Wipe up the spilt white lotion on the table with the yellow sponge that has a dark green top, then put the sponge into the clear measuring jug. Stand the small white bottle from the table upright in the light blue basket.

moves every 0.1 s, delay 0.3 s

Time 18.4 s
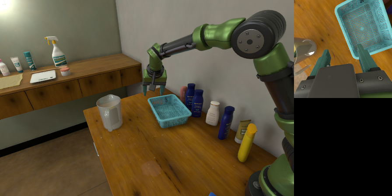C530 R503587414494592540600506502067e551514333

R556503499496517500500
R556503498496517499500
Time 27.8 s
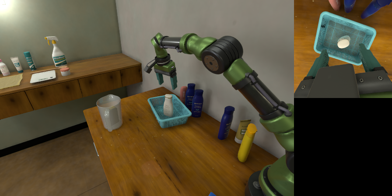C530 R519585431519597518569500428076e544528351

hold
hold
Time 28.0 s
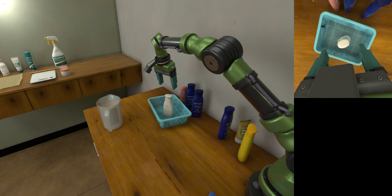C530 R519585431519597518569500428076e544528351

done
